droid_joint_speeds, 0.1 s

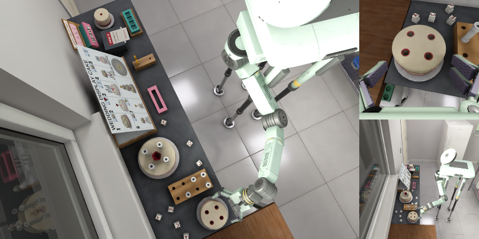R joints -115 66 55 80 102 77 27, 461 651 81, 66 25 -71, 35 -94 0, 120. Torso joints 619. Base. Camera 610 450 1287, -5 -21 -98, -97 25 0

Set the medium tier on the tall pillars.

[0.09, -0.04, 0.04, -0.10, 0.05, -0.10, 0.04, 0.00, 0.000, 0.000, 0.000, 0.00]
